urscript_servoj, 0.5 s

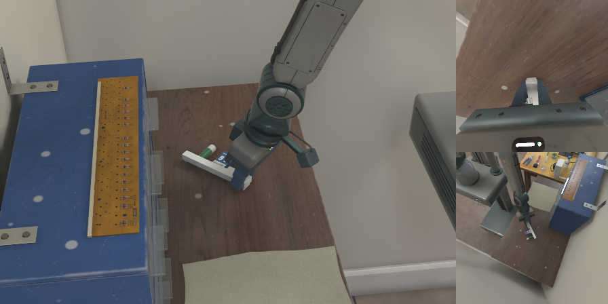R joints -99 49 -18 114 14 3 26, 153 506 21, 22 25 -94, -76 65 0, 21. Torso joints 572. Camera -790 608 850, 77 -6 -63, -10 -99 -2
servoj([-1.7252, 0.8568, -0.3062, 1.9916, 0.2383, 0.0540, 0.4568])
rq_move(205)
set_torso([0.572])

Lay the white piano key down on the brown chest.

servoj([-1.7064, 0.8531, -0.3428, 2.0275, 0.2835, 0.0540, 0.5039])
rq_move(255)
